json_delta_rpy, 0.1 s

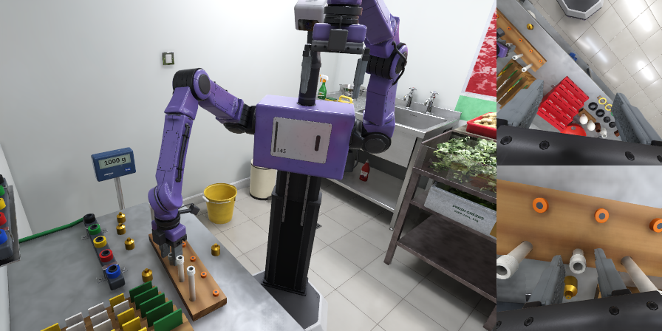R 518 -305 57, 0 0 -100, 35 94 0, 42. L 459 74 581, 0 0 -100, 0 100 0, 94. Base. Camera 1106 76 704, -87 -23 -44, -28 96 4

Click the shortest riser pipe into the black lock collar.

{"right": {"position": {"x": -0.1, "y": 0.0, "z": 0.9}, "grip": 0.03}}
